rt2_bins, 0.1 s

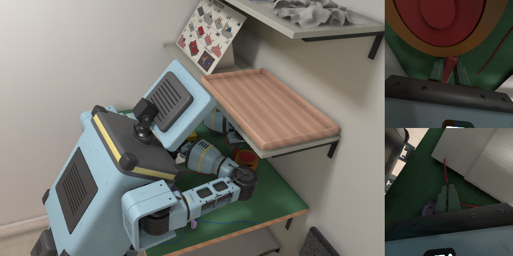R 230 86 870, -30 31 -90, 72 70 0, 2. L 648 65 876, 8 27 -96, -97 25 -1, 22. Base. Camera -210 -863 1861, 44 69 -58, 86 -50 7

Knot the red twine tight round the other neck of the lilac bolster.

0 128 128 128 128 128 128 255 123 135 128 128 128 149 254 128 128 128
